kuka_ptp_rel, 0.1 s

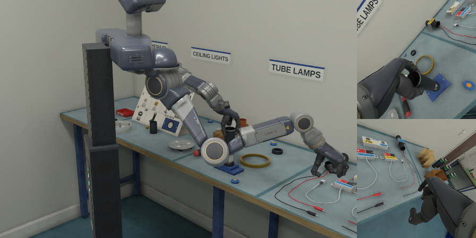R joints 54 50 -38 66 26 -70 6, 585 -500 192, 0 1 -100, 92 -40 0, 34, tips 15 13 111, 15 81 112, 7 43 74, -10 40 66, -21 39 59. L joints 23 67 -97 103 29 -92 92, 468 47 181, 0 3 -100, -98 -18 0, 40, tips 15 -20 124, 24 -74 125, 6 -75 125, -10 -43 56, -22 -42 51. Torso joints 682. Base. Camera -346 -1639 858, 30 90 -31, 95 -32 0

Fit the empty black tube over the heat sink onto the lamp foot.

R: PTP_REL {A1 0.01, A2 0.02, A3 0.01, A4 0.04, A5 0.01, A6 -0.05, A7 0.01}
R: GRIP(34.6)
L: PTP_REL {A1 0.09, A2 -0.91, A3 -0.99, A4 -0.83, A5 -1.09, A6 1.01, A7 0.33}
L: GRIP(25.1)
